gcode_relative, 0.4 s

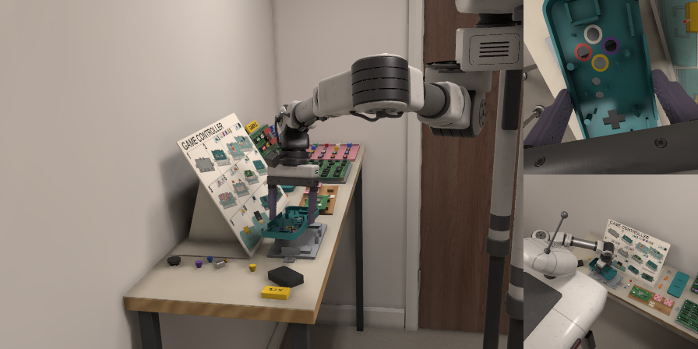R 597 84 69, 3 21 -98, 99 -13 0, 83. Base. Camera 328 1249 483, 27 -93 -25, -96 -26 -6

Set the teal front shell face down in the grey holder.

G91 G1 X-7.9 Y-19.8 Z-11.7 A-0.2 B0.1 C6.6 S78.2
